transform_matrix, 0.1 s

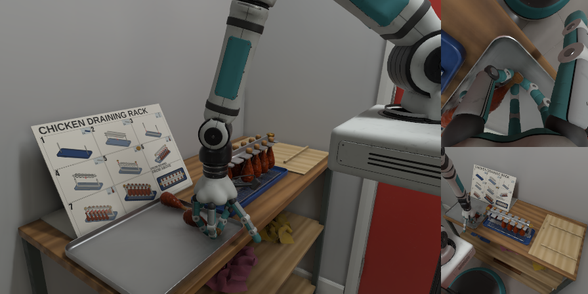R 420 208 800, 0 0 -100, 13 99 0, 16, tips 0 -16 147, 106 -34 135, 10 14 147, -8 13 147, -101 -33 139. Base. Camera 0 747 1234, 57 -76 -30, -79 -61 2
matrix: -0.992 0.129 -0.004 0.420 0.130 0.992 -0.003 0.208 0.003 -0.003 -1.000 0.800; gripper: 0.016; thumb: 0.000 -0.016 0.147; index: 0.106 -0.034 0.135; middle: 0.010 0.014 0.147; ring: -0.008 0.013 0.147; little: -0.101 -0.033 0.139
base: 0.000 0.000 0.000

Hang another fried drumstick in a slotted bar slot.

matrix: -0.991 0.130 -0.003 0.421 0.130 0.991 -0.003 0.208 0.003 -0.003 -1.000 0.822; gripper: 0.002; thumb: 0.000 -0.010 0.143; index: 0.100 -0.032 0.139; middle: 0.007 0.009 0.144; ring: -0.006 0.009 0.145; little: -0.103 -0.033 0.137
